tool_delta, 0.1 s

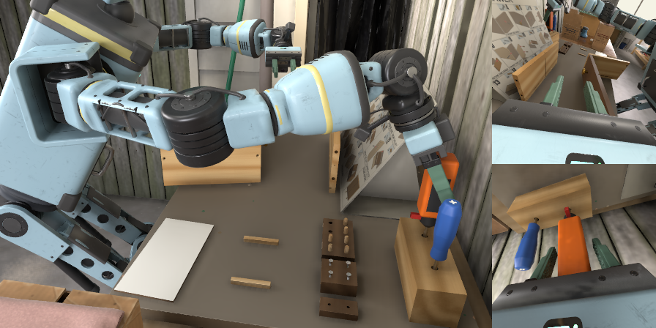R 324 353 598, 47 87 -15, 23 4 97, 68. L 114 333 1222, -2 27 -96, -100 0 2, 40. Base. Camera 551, 0 46 89, 100 0 0

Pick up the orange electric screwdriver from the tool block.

R500500501 L500500500500500500500
